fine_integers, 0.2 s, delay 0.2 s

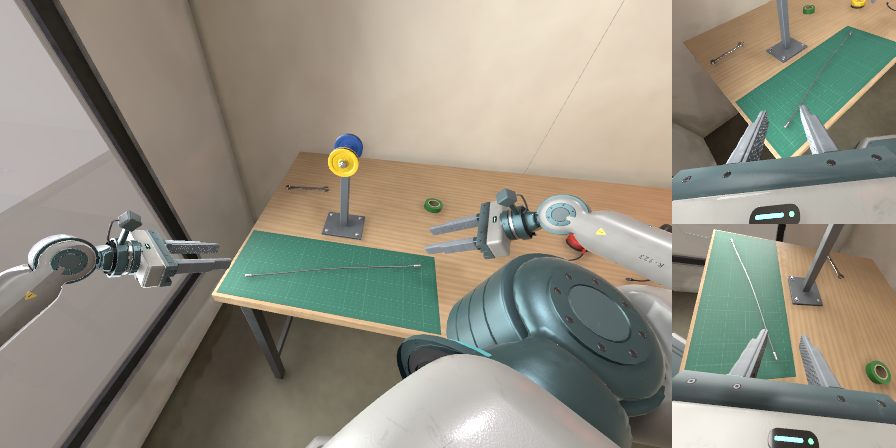R 284 -549 126, 72 23 -66, 40 -91 11, 53. L 597 -122 130, 0 -79 -62, -100 -1 1, 53. Camera 113 -58 614, 54 -49 -69, -67 -74 0
28358,-54877,12627,-27246,-6426,-12724,5303,59674,-12195,13047,16863,-16704,8145,5348

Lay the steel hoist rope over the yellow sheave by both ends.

29018,-54781,4732,-27036,-4982,-11988,4504,59882,-15627,4666,15471,-17832,7409,4548
